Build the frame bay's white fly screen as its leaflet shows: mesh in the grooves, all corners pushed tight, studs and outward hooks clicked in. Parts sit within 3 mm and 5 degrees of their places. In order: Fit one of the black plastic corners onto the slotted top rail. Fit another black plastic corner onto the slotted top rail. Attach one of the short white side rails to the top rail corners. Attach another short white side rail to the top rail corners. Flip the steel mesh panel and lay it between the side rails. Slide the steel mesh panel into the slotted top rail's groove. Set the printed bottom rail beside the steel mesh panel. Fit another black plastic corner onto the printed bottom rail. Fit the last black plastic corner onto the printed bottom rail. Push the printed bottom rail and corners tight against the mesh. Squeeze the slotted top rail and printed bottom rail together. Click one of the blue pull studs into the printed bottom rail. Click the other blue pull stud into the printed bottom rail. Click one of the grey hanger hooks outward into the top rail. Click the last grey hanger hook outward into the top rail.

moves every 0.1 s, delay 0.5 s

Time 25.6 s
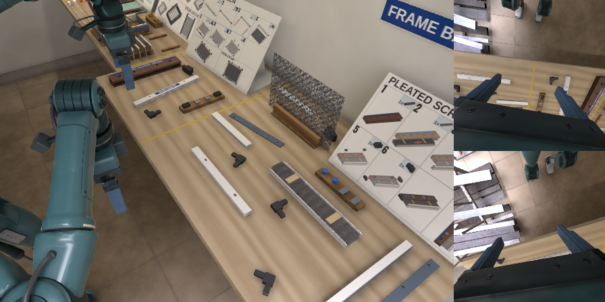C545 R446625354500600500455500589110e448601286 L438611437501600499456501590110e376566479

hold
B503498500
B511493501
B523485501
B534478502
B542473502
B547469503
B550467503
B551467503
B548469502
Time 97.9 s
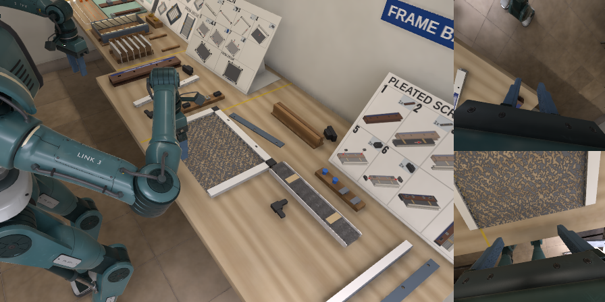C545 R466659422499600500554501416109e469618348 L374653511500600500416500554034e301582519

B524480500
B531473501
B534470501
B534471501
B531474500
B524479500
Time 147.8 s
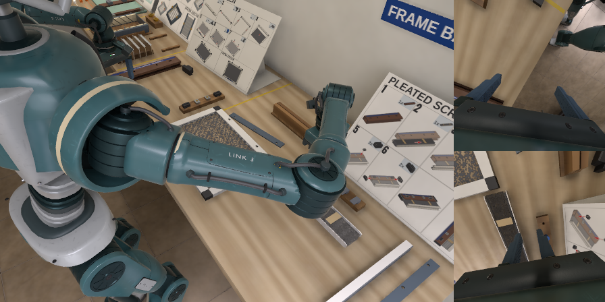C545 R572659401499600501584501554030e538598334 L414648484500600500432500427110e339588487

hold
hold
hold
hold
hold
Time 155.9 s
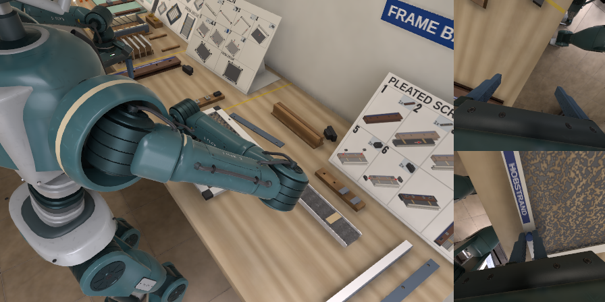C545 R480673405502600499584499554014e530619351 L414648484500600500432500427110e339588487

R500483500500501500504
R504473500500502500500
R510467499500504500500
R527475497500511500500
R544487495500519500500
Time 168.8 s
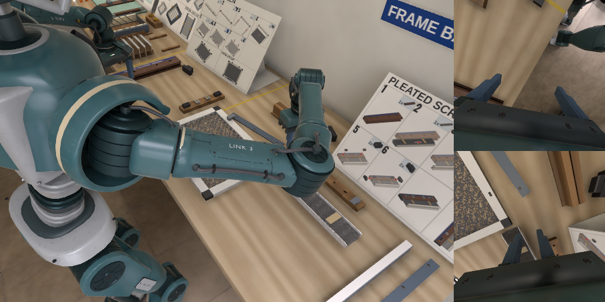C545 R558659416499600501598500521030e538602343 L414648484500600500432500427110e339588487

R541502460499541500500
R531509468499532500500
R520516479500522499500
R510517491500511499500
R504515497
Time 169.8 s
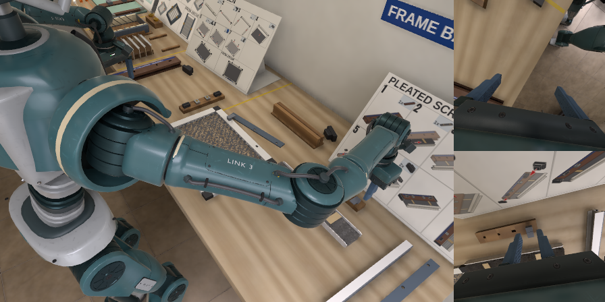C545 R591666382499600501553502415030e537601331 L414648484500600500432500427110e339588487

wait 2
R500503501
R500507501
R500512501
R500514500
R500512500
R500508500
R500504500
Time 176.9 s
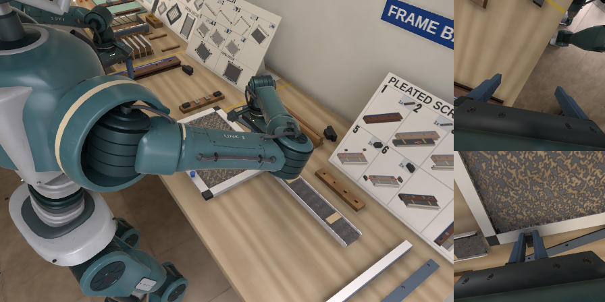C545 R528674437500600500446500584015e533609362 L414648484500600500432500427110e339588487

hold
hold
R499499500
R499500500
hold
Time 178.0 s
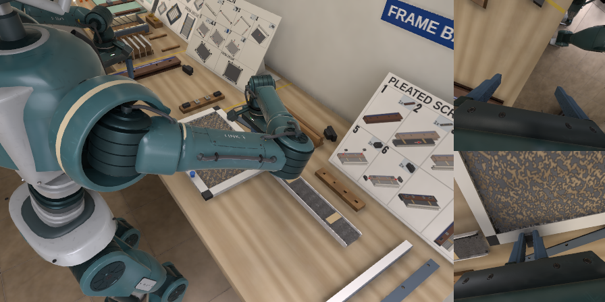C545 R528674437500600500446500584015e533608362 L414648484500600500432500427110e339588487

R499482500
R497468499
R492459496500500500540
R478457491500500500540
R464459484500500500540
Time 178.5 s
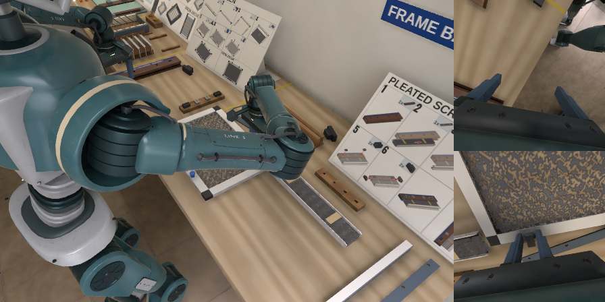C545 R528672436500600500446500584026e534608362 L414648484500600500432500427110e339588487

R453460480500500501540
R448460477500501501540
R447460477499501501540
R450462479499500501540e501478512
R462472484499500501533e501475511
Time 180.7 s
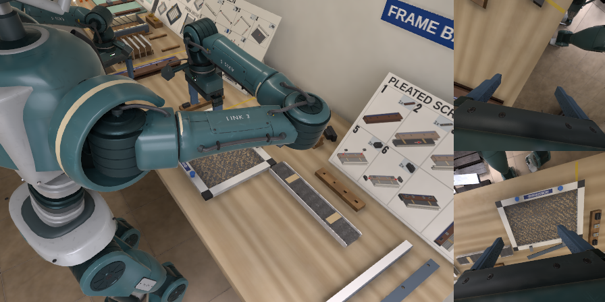C545 R490630421500600500446500584110e537589364 L414648484500600500432500427110e339588487

done
